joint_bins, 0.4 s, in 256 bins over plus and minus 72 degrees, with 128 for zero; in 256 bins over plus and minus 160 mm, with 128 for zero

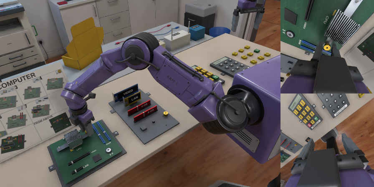R joints 155 49 52 107 91 118 -151, 421 -230 319, 0 0 -100, -39 -92 0, 94. L joints 131 24 -34 78 32 -59 82, 470 580 44, 0 -1 -100, 90 43 0, 31. Torso joints 707. Base. Camera -205 612 718, 72 -32 -62, -46 -88 -8

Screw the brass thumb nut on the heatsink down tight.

128 128 128 128 128 128 128 255 126 125 125 128 134 127 150 85 128 128 128 128
